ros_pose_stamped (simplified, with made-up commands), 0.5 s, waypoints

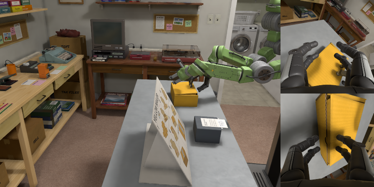R 536 -19 966, 46 5 -88, 88 10 47, 46, tips 18 -29 147, 18 32 147, -18 32 147, -18 -29 147. L 661 24 1046, 42 -77 -48, -67 -62 42, 48, tips 19 32 147, 18 -33 147, -18 -32 147, -18 29 147. Base. Camera 709 1405 1522, 12 -91 -40, -99 -13 1
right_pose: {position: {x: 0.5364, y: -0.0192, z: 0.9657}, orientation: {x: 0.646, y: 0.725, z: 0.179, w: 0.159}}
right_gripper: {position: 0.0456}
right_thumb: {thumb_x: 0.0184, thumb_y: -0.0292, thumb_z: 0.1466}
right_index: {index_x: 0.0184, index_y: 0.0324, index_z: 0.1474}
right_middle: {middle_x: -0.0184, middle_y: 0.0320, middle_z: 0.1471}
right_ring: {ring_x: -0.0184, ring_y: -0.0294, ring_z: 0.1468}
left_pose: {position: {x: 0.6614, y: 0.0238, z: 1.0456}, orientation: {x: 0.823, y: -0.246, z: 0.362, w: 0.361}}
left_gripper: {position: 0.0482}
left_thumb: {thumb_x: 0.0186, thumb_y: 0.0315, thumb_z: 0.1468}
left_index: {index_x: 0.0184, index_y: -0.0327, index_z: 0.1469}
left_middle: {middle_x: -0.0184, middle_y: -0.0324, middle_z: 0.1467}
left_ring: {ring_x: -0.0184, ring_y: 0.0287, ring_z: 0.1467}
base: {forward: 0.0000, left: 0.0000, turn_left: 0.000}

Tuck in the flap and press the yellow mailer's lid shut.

right_pose: {position: {x: 0.5349, y: -0.0201, z: 0.9490}, orientation: {x: 0.649, y: 0.729, z: 0.163, w: 0.144}}
right_gripper: {position: 0.0406}
right_thumb: {thumb_x: 0.0184, thumb_y: -0.0284, thumb_z: 0.1466}
right_index: {index_x: 0.0184, index_y: 0.0273, index_z: 0.1458}
right_middle: {middle_x: -0.0184, middle_y: 0.0272, middle_z: 0.1459}
right_ring: {ring_x: -0.0184, ring_y: -0.0290, ring_z: 0.1467}
left_pose: {position: {x: 0.6619, y: 0.0229, z: 1.0452}, orientation: {x: 0.823, y: -0.247, z: 0.361, w: 0.362}}
left_gripper: {position: 0.0217}
left_thumb: {thumb_x: 0.0186, thumb_y: 0.0213, thumb_z: 0.1463}
left_index: {index_x: 0.0184, index_y: -0.0196, index_z: 0.1459}
left_middle: {middle_x: -0.0184, middle_y: -0.0196, middle_z: 0.1457}
left_ring: {ring_x: -0.0184, ring_y: 0.0189, ring_z: 0.1456}
base: {forward: 0.0000, left: 0.0001, turn_left: 0.000}
